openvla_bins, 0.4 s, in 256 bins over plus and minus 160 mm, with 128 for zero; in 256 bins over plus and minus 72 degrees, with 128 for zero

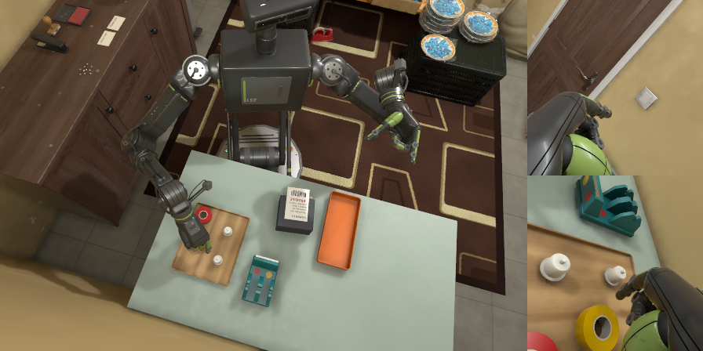R -212 212 1010, -17 46 87, 61 75 -28, 56, tips 15 -2 124, 15 94 125, 6 44 74, -10 40 66, -22 39 60. L 321 -67 774, -57 80 -20, -81 -50 30, 72, tips 15 12 123, 16 -105 124, 6 -44 74, -10 -40 66, -21 -39 60. Base. Camera 1065, 4 -38 -93

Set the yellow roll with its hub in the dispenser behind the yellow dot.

128 133 142 128 129 128 117 128 133 128 129 121 128 128 128 128 128 128 128 128 128 128 62 109 111 132 146 151 190 128 128 128 128 128 128 128 128 128 128 128 128 128 128 128 128 128 128
